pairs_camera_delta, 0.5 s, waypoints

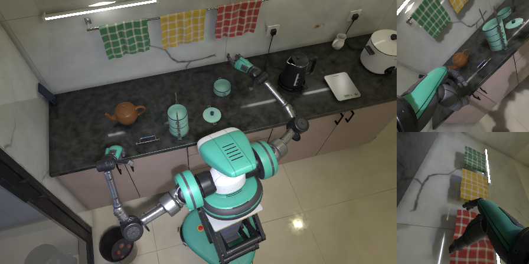R 234 -441 1888, -8 -70 71, -95 -15 -26, 96, tips 15 -12 123, 23 106 124, 6 106 125, -10 40 66, -22 39 59. L -385 134 1576, 0 44 90, 2 90 -44, 25, tips 15 -27 124, 24 -67 126, 6 -66 125, -10 -40 66, -22 -39 60. Base. Camera 2518, -1 -52 -85

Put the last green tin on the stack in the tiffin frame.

R: position x=-19 y=+66 z=+39 rotation rx=-43.3 ry=-7.3 rz=+4.3 thumb thumb_x=+0 thumb_y=+0 thumb_z=+0 index index_x=+0 index_y=+0 index_z=+0 ring ring_x=+0 ring_y=+0 ring_z=+0 little little_x=+0 little_y=+0 little_z=+0 | L: position x=+0 y=+0 z=+0 grip=-1 thumb thumb_x=+0 thumb_y=+0 thumb_z=+0 middle middle_x=+0 middle_y=+0 middle_z=+0 ring ring_x=+0 ring_y=+0 ring_z=+0 little little_x=+0 little_y=+0 little_z=+0 | base forward=+0 left=+0 turn_left=+0.0
